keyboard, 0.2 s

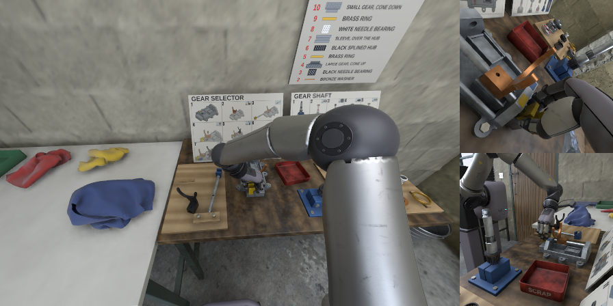R 78 469 340, 1 100 0, 100 -1 6, 18, tips 11 24 104, 19 54 106, 3 55 105, -11 48 103. Base. Camera 519, 0 66 75, 100 0 0

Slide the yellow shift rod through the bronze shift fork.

> d1 r1 s9 z2 thumb 0 -6 1 index 0 5 1 middle 0 3 0 ring 0 3 0
